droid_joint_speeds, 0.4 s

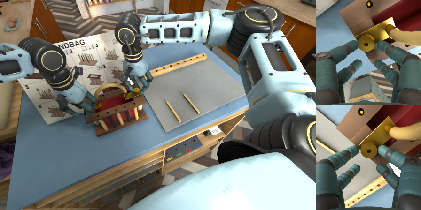R joints 101 42 -101 97 -83 85 -166, 494 -171 149, 0 0 -100, 77 64 0, 29, tips 19 -22 131, 19 23 131, -19 22 131, -19 -23 131. L joints 116 16 -120 88 117 -70 116, 486 44 149, 0 1 -100, -58 -82 -1, 28, tips 19 21 131, 19 -23 131, -19 -19 130, -19 18 130. Torso joints 749. Base. Head -31 54. Camera 118 -38 560, 51 -30 -81, -51 -86 0

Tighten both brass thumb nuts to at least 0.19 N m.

[0.00, 0.03, 0.00, 0.04, 0.00, -0.02, 0.38, 0.95, 0.000, 0.025, -0.010, 0.000, -0.038, -0.014, 0.000, -0.038, -0.015, 0.000, 0.038, -0.015, -0.07, 0.03, 0.07, -0.08, -0.04, -0.06, -0.48, 0.90, 0.000, -0.017, -0.008, 0.000, 0.033, -0.012, 0.000, 0.026, -0.010, 0.000, -0.026, -0.010, 0.000, 0.000, 0.000, 0.000, 0.00, 0.00]
